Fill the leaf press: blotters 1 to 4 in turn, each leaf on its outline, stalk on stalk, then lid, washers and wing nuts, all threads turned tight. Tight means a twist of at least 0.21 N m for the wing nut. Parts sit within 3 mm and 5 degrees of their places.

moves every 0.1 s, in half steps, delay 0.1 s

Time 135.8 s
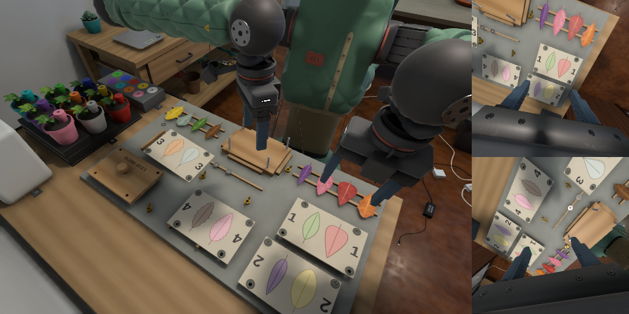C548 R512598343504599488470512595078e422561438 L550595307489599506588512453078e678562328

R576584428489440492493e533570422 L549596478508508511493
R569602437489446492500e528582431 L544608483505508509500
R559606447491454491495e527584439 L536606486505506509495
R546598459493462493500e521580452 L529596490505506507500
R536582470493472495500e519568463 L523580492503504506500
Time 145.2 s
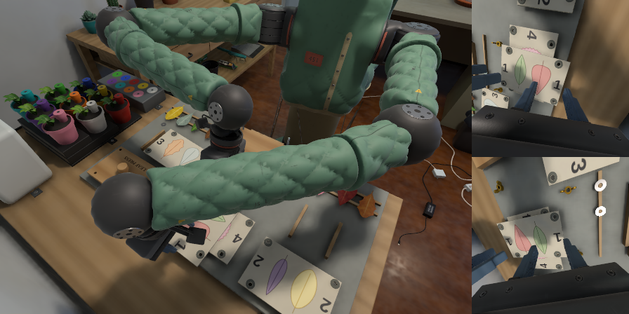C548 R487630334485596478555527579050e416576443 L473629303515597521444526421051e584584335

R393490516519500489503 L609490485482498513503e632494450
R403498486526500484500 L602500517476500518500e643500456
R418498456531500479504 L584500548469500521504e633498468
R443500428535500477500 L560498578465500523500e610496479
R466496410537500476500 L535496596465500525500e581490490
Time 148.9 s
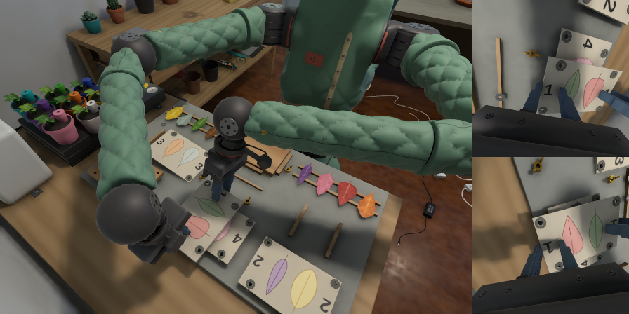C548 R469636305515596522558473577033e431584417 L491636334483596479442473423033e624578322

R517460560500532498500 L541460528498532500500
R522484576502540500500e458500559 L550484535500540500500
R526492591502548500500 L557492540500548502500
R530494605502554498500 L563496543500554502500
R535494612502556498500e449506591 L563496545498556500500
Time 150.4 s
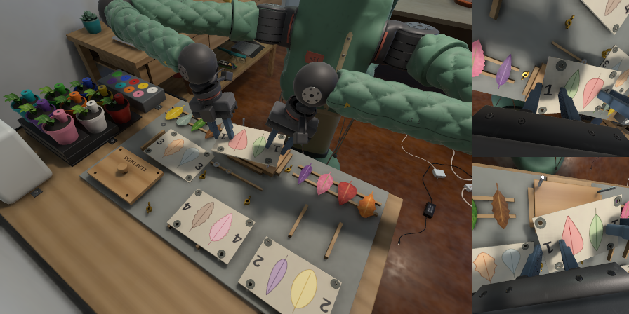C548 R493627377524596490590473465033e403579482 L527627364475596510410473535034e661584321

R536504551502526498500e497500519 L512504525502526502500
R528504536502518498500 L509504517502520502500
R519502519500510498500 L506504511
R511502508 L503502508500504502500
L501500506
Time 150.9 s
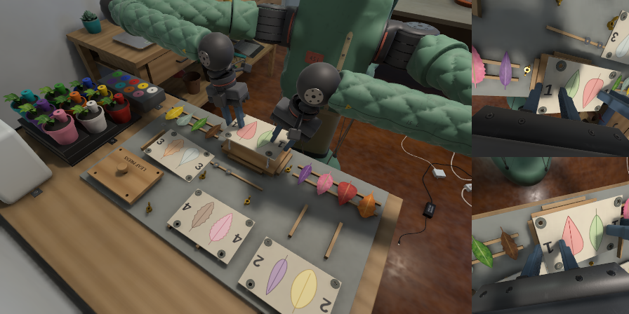C548 R500629389522596485580473446033e402578488 L530628369478596515420473553034e661587320

R506498501500500498500
hold
R506496499
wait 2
R508500501 L501500504
R508506501 L501504506
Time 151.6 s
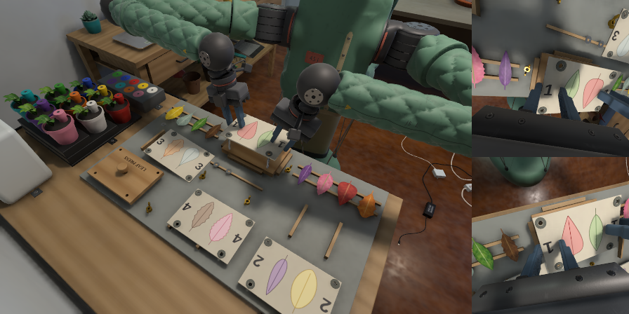C548 R501629389522596485580473446033e402579488 L531629369477596515420473554034e662587320

R508510501 L501510506
R506512499 L501512504
R506510499 L501512504
R506506499 L499508504
hold
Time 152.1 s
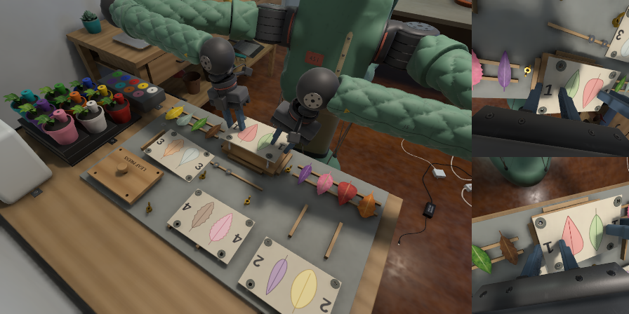C548 R501632390522596485580473446033e402580488 L531632369477596515420473554034e662589320

hold
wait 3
R506510499 L501510504
R506522499 L501524504
R506534499 L501536504
R506538499 L498538502
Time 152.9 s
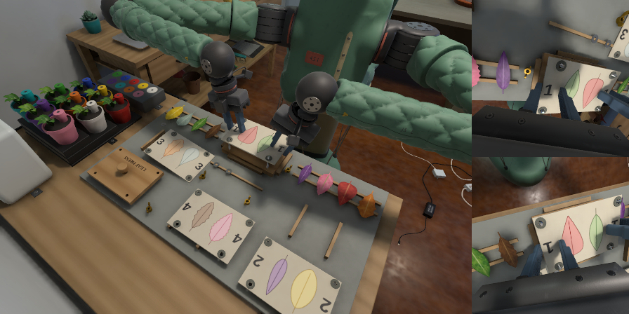C548 R501635390522596485580473446033e401581488 L531635369477596515420473554034e662591320

R506530499 L498530502
R506518499500500498513 L501518504500500500513
R506506499 L501506506
hold
hold
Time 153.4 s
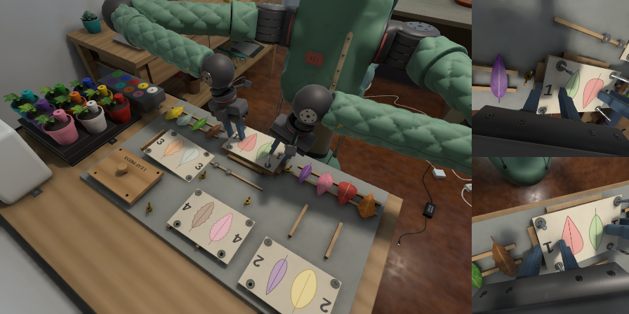C548 R501642390523596485579473446046e401585487 L531641369478596515420473554043e661595320

hold
L502498500
R502496502
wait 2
R502480502 L502480502
R500460502e502482500 L504460501
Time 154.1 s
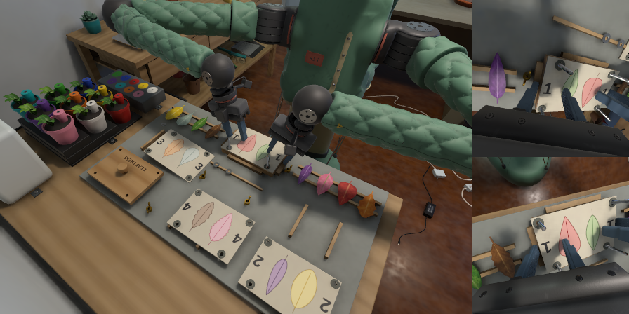C548 R501642390523596485579472446046e401585488 L531642369478596515420473554047e662595320

R495434507500500502500 L510434497e505464503
R490422512501500504500 L517424491500500498500
R480436517503500506500 L530436483497500496500
R471462521505500507497e499486518 L541464476495500495500
R459486526507500509500e498492527 L555488465495500493500
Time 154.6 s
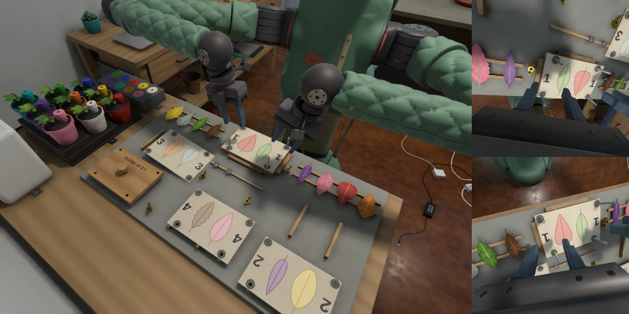C548 R499628392521597485580474446046e402580491 L534627368479597514420474554047e664587321

R454494531508500511500 L564496458495500491503
R445500539508502513500 L579500450492500487500
R442498541508502513500 L587498444490502485500
R440502542508500513500 L589500444490502485500e569498518
R443508539508500513497 L587508444492500487500e568502520
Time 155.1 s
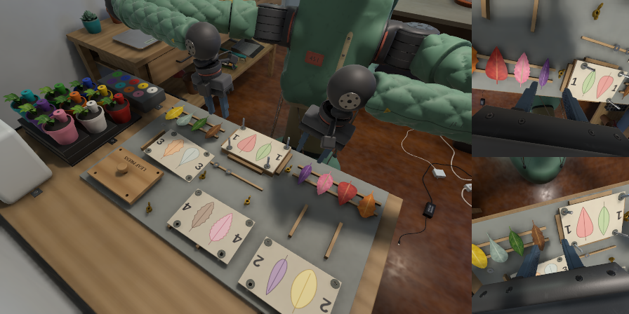C548 R484627401511599492581487444043e401581505 L553626354489599507418487556050e684584325

R449522536508502513500 L579524450492500489500e558510520
R454536531508502511500 L572538453492500489500e551520517
R463546526507500509500 L557546463495500491500e538524512
R471548521505500507500 L544548471495500493500e530520510
R482536515503500506500 L530538483e515520506
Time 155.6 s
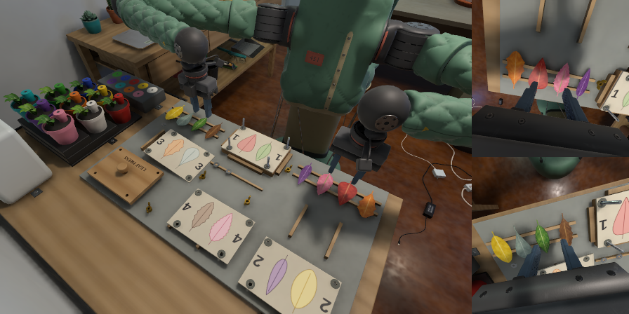C548 R472634409503600498582497443040e401585514 L570634343497600502417497556050e696587329

R491520509 L519522491497500496500e506514501
R499508504500500502500 L510508497
hold
hold
hold
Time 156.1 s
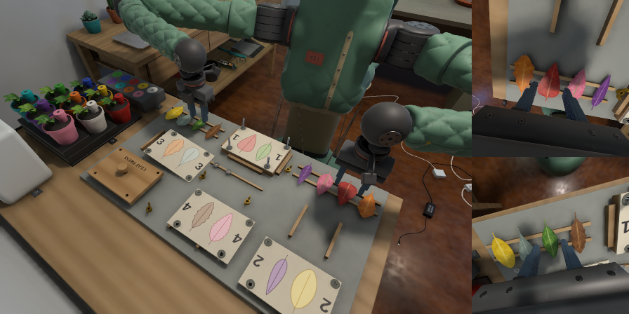C548 R469640411500600500582500443040e401587516 L574640340500600500417500556050e699589330

R502496502
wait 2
R502506502 L502508500
R503516504 L504518497
R503522504500498500500 L504522497
R502520502 L502520500
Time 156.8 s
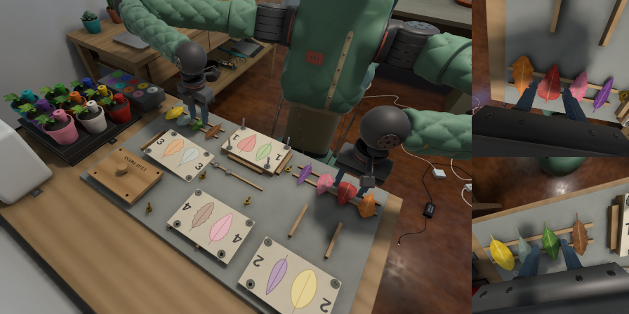C548 R469643411500600500582500443040e400588516 L574642340500600500418500557050e699590330

R502516500 L502516502
R502510500 L502512502
R502504502 L502506502
hold
hold
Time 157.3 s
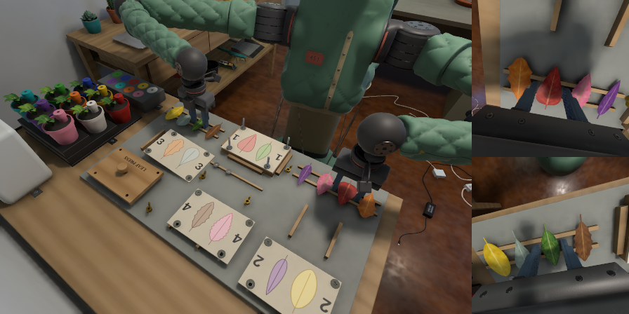C548 R469646411500600500582500443040e400589516 L574646340500600500417500557050e699593330

R502496500500500500497 L502498502500500500497
R502496500500500500496 L502498500500500500496
hold
R502496502500500500497
hold
R502496500500500500497
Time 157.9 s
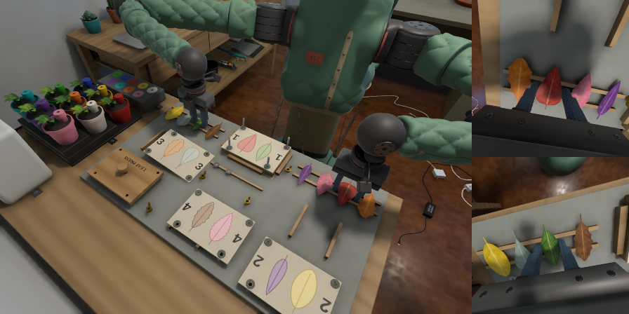C548 R469646411500600500582500443034e400589516 L574646340500600500418500557048e699593330

L502498502500500500496
L502498502500500500509
R502498502500500502496
R502498502500500502509
hold
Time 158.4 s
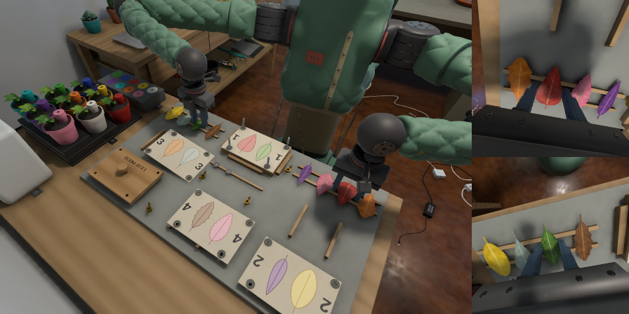C548 R469646411500600500582500443033e400589516 L574646340500600500417500556048e699593330

hold
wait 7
R506480499 L500482500500494502500
R512458496 L500460502500486502500
R521430489 L500432502500474500500e492466499
R530416483e500462460 L499416504498460500500e490456498
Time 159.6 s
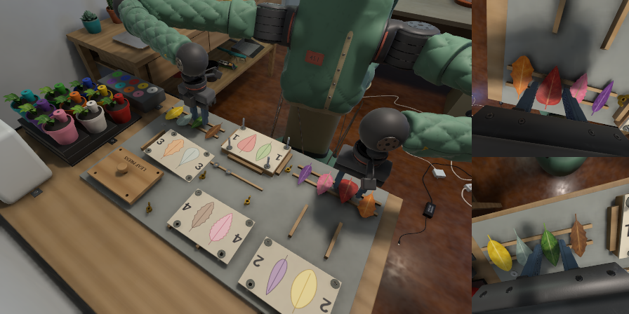C548 R471639410500600500582500443033e400587513 L574639340500600500412500548048e699589330

R539424476 L497424505500444500500e484462498
R548450470 L497452505500432500500e488474498
R557476463 L495476505500418500500e485482496
R565492460 L493492507500408500500e487486496
R566498458 L493498507500402500500e487488496
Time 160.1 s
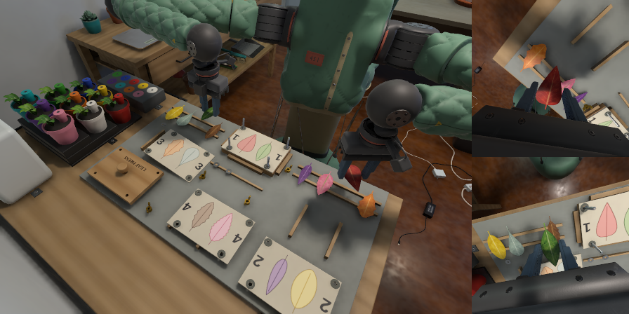C548 R482628402500600501582501443033e401578500 L572628341500600500400500494048e698582330

R570498457 L493498509500398500500e485490496
R570496457 L493496509500398500500e485488496
R570496457 L493496509500396500500e485488496
R568496457 L491496507500398500500e487488496
R570498455 L491498509500396500500e485488496
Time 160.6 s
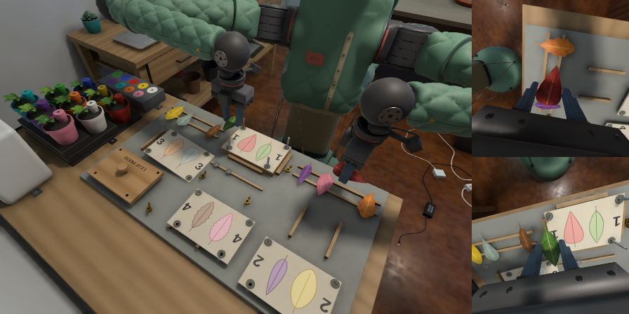C548 R499628391500600501582501443033e405571476 L570628343500600500444500417048e695578330

R568498457 L491498507500398500500e487490496
R566498458 L493496507500398500500e485492496
R559498463 L491496509500398500500e487490496
R552500468 L491498509500402500500e490486498
R541510476 L491498509500412500500
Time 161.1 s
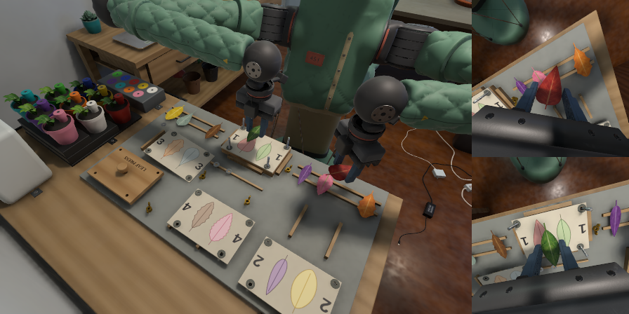C548 R516628380499600501582501443033e413566454 L567628344500600500531500405048e692574330

R532524481 L493496507500422500500
R521536489 L495498507500436500500
R513538494 L497498505500450500500
R506530499 L497498505498466500500
R502520502 L499496504498480500500
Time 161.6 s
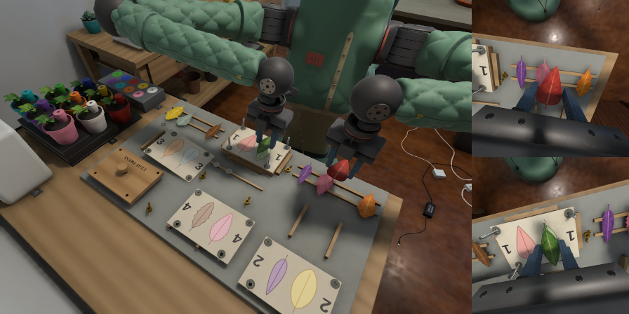C548 R522636375500600501582501443033e417568443 L566628345500600501579500438048e691571330

R500510502 L499496504500490500500e496494499
L500496502e496498499
hold
hold
hold
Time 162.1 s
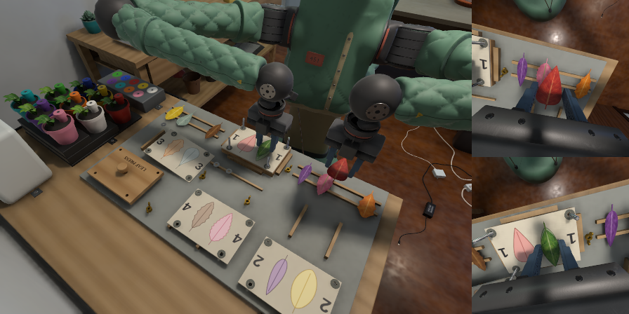C548 R522638375500600500582500443033e417570443 L566628346500600500583500444048e690569330

hold
hold
R498498502 L498498502
R497498505 L498496502
L498496502
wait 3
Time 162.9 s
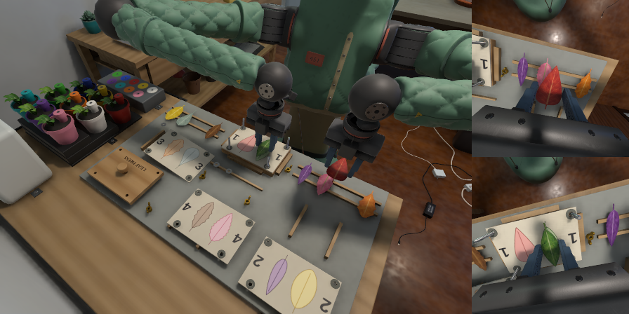C548 R522638376500600500582500443033e417570443 L565628346500600500583500444048e690569330

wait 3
R500502502
R500510500500498500500
R500514500
R502512502
R502508502
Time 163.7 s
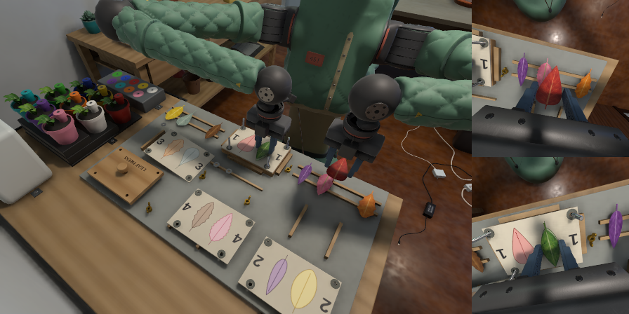C548 R522641375500600501583501444033e417571443 L565628346500600500583500444048e690569330

R500506502
hold
R500498502498500500510
R500496502498500500506
hold
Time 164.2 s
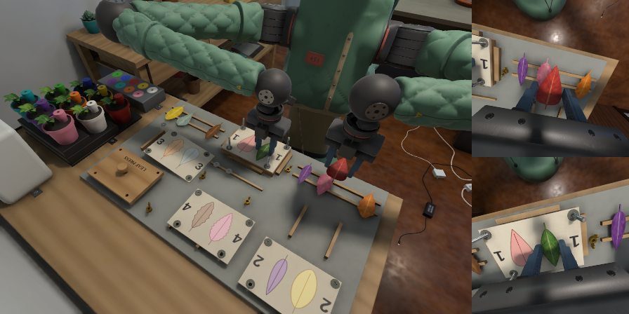C548 R522642376500600500583500444034e417572442 L565628346500600500583500444048e690569330

hold
hold
hold
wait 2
R502482502
R500464502e502484502
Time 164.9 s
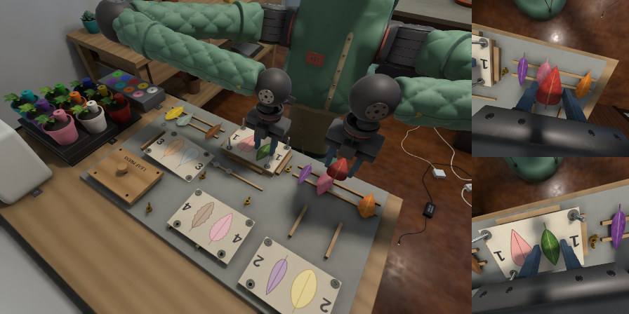C548 R522642376500600500583500444039e417572443 L565628346500600500583500444048e690569330

R500440502e503474506 L495498507
R492426501e500470514 L490498512
R460436500499500496500e482488543 L478498517
R424456495497500494504 L467496523
R405478474495500493500 L451496534
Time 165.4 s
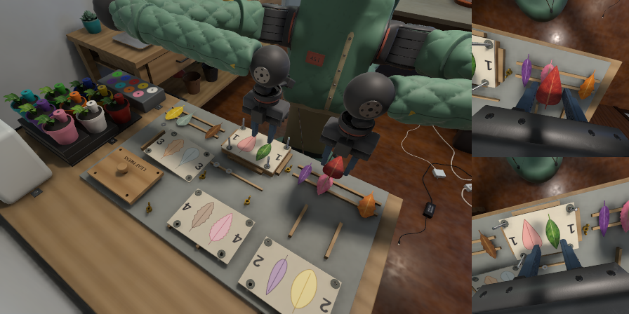C548 R516628375501600499583499444039e416566448 L562628348500600500583500444048e687569329

R411492447495500491507 L442498541
R434498415495500491500e494526501 L432498547
R459498393493500491500e509518466 L425498552e403488484
R480496380493500491500e520516442 L420498557e395486486
R488496380493500491505e524516434 L420496559e395490490
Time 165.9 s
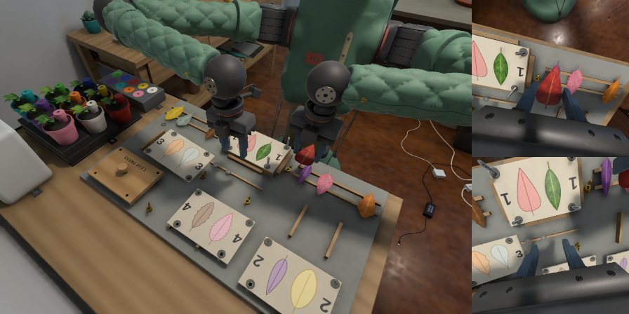C548 R499626356510599494582489444046e411572456 L545628359501600500583500444048e668565325

R496496381493500491500e529516427 L420496559e392494494
R502496380491500491500e535518422 L418496559e394498496
R514496377491500491500e541518413 L418496559e395498500
R524498379493500493503e549518410 L424498556e401502503
R539496385493500495500e558516404 L433498549e416502505
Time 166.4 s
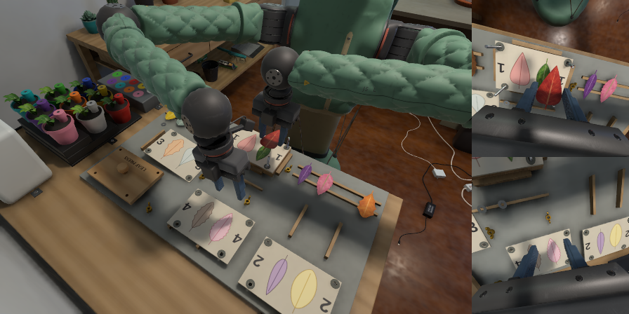C548 R497626324518598489581479445054e418574439 L523628374501600500583499444048e640561325

R553496393493500495500e563514406 L445502541e428506507
R560496404495500495500e563516410 L458510533
R560496416e562514418 L467522525
R549496436496502499500e553512433 L478534515
R538498454496500499503e541510451 L489538510
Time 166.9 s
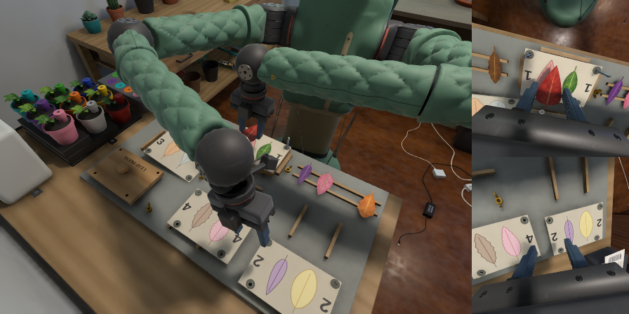C548 R509626299522596486580474446054e432576418 L510632383500600500583500444048e622561327

R524498474498500498500e527512468 L497532507
R514496488 L501520504
R508496497 L502508502
hold
hold
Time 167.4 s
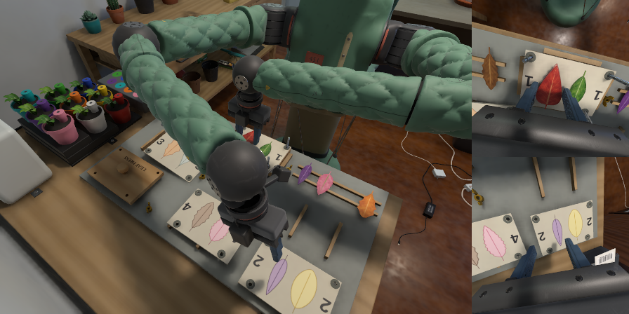C548 R513626294523596485580472446057e437576412 L509638384500600500583500444048e619565326

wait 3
R504496499
R506496499 L504498499
hold
hold
L502496502
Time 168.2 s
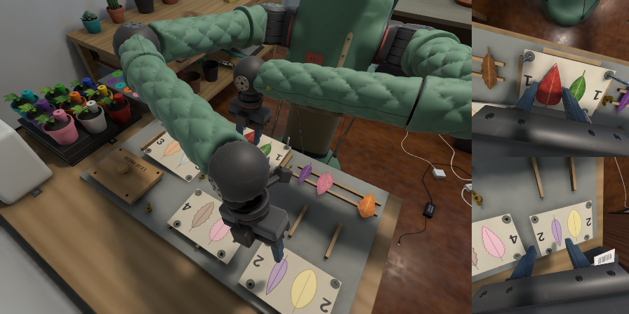C548 R513626293523596485580472446057e438576411 L510638383500600500583500444048e620565326

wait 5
L502502500
L502508500
L502512500
L502512500
L502510502
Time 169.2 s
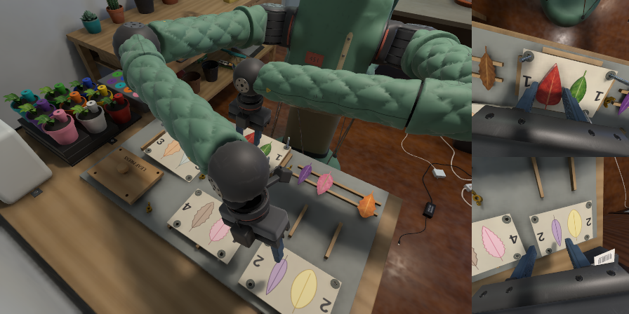C548 R513626293523596485580472446057e438576411 L510640383500600500583500444048e619566326

L502506502
hold
L502498502500502500510
L502496502500502500504
hold
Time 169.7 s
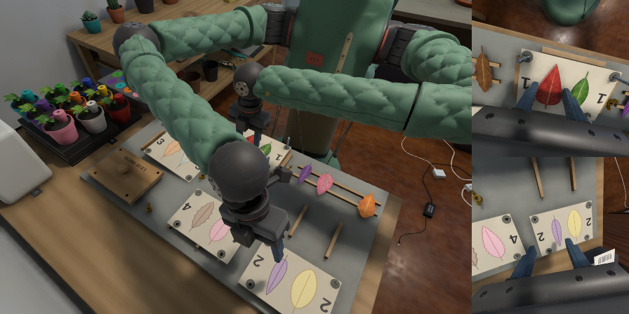C548 R513626294523596485580472446057e438576411 L510642383500600500582500443054e619567326

hold
hold
hold
hold
L502482502
R502500502 L502464502
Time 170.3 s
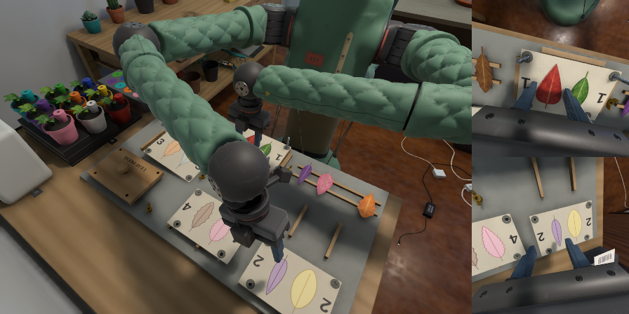C548 R513626293523596485580472446057e438576411 L510642383500600500582500443052e619567326

R502510502 L502440500
R502524502 L507428495
R502536502 L527436468500500502500e548480497
R504540501 L552456440
R504532499 L571478418503498504500
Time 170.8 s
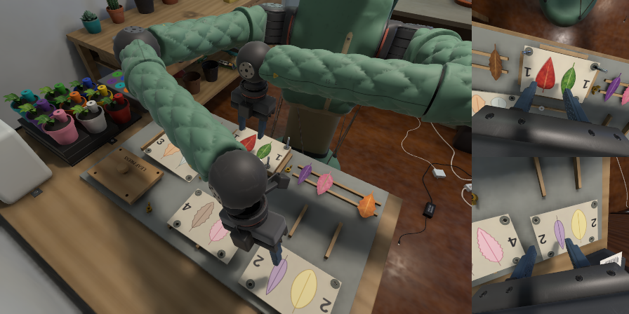C548 R513632294523596485580472446057e437579411 L513628379500600500582501443052e624561326

R504522499 L575490410
R502508502 L572496404503500504500e607534488
L568498405503500504500e602528495
L564498399503500506500
L555498399503500506500
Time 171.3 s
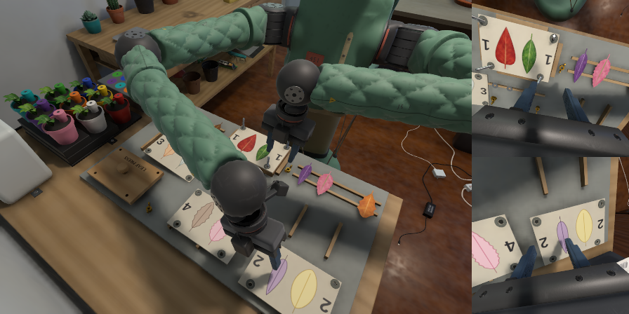C548 R513636294523596485580472446057e437582411 L531626355496600503582505444052e652565324

L551498393503500506500
L545498394503500506500
L540496389503500506500e547528503
L536498389503500506503e537526503
L534496390503500506500e531526501
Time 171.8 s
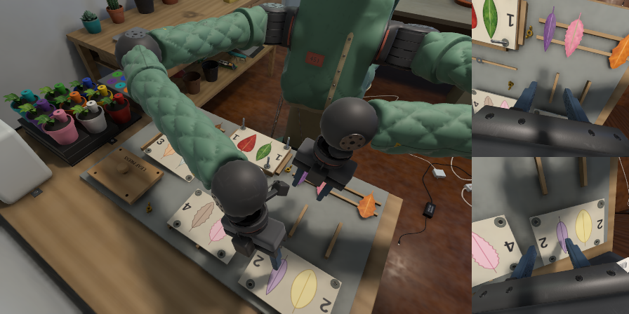C548 R514636293523596485580473446057e437582411 L543626326491599507582511444052e673573324

L534496388503498508500e524530500
L534496390503500508500e516528500
L534498390503500506500e510526499
L528496389505500507500e495524495
L516496390505498507500
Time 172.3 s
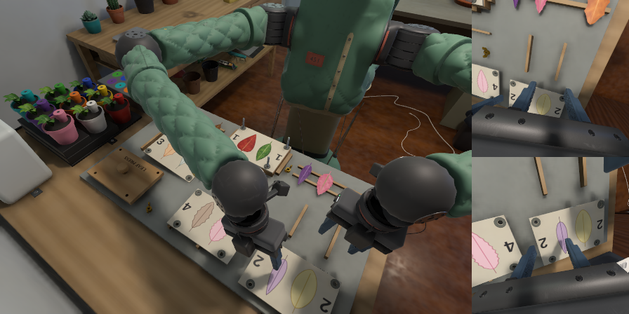C548 R514636293523596485580473446057e437582411 L552626296485598511581519445055e681578326

L491498398503498508500
L462500413503500508500
L445516444503500508500e426526481
L447536472503500506500e437526485
L469540493
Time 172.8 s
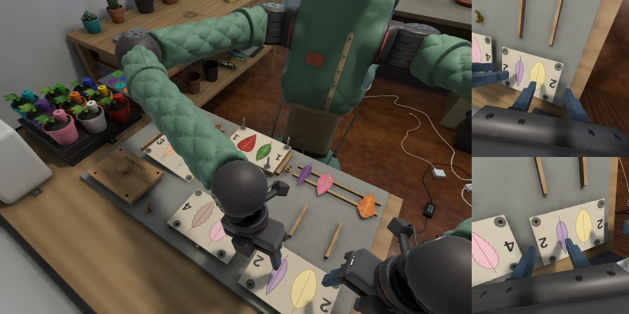C548 R514636293523596485580472446057e437582411 L546629274478596516580527446055e673583323

L486536500
L498524502
L499512504
L499502504
L498498502
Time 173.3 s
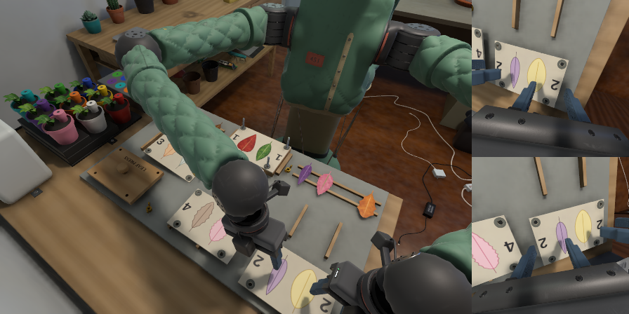C548 R514636293523596485580473446057e437582411 L543636274477596516579528446055e669586322

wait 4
R498496502
R496496503 L497496505
hold
hold
hold
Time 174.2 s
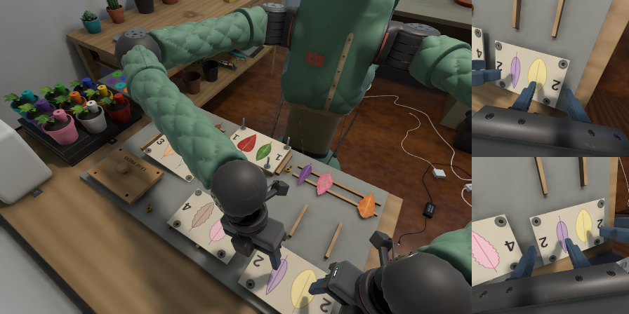C548 R513636293523596485580473446057e437582411 L543636274477596516580528446055e669587322

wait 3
R499508504500500500496 L498506502500500500497
R497522505500500500495e505518491 L498518502
R496530503e505522491 L498528502
R496528501e506524489 L498528502
R498524502e507522491 L500522502
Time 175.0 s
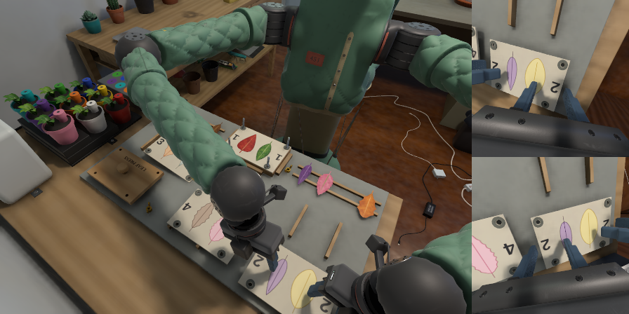C548 R513641294523596485580473446052e436583411 L542641274477596516579528446052e669588321

R498514502e507518491 L500510502
hold
hold
L498498502
R498498502500502500481 L498498502500500500481
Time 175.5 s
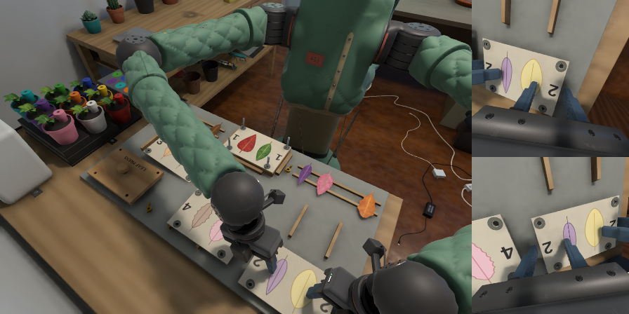C548 R513644294523596485580473446052e436584411 L543643274477596516579528446052e669590321

hold
hold
hold
hold
hold
hold
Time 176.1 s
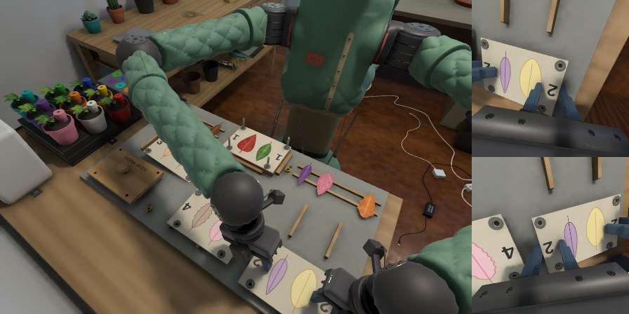C548 R512644294522596485579473445034e436584411 L543644273477596516580528446034e669590321

hold
R503480506 L497478509
R501458510 L496458513
R500430524 L494430527e488478500
R496416539 L492416542e490468501
R495428557 L489430560
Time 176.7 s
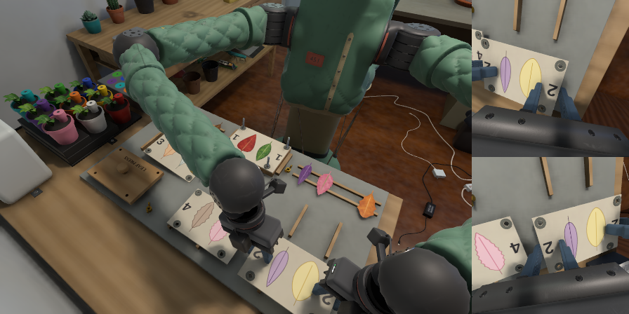C548 R512635297522596485579473445033e435581413 L542634276477596516580528446034e670587322

R493456572 L487458575
R489480587e459496553 L486482591
R487492601e453498564 L484492606
R487496615e448506573 L482496620
R488494621e449510577 L482496624
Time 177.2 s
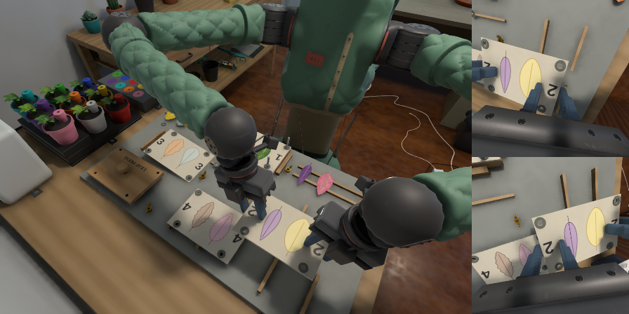C548 R509628318522596484579473445034e425576427 L540627297477596515580527446034e674581323

R487496625e451510580 L483496628
R486498623e454510584 L483498628
R486498623e456514586 L483498628
R488496623e461512587 L483498626
R488496621e463514589 L482496624
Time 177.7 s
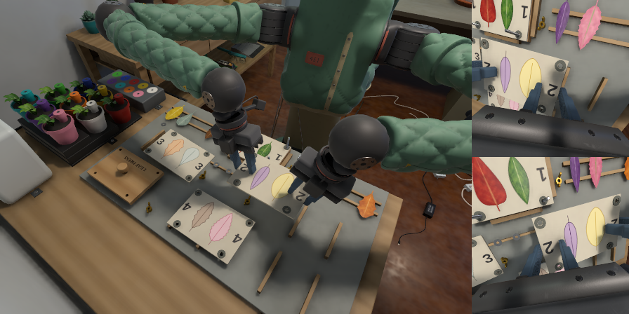C548 R506627349522596484579473445034e412577450 L536627328477596515580527446034e675579324

R488498621e467516590 L485498626
R489498615e473514587 L485498618
R490498607e476514584 L487500611
R492500592e481514576 L488500597
R496500578500498500500e485514563 L490502582
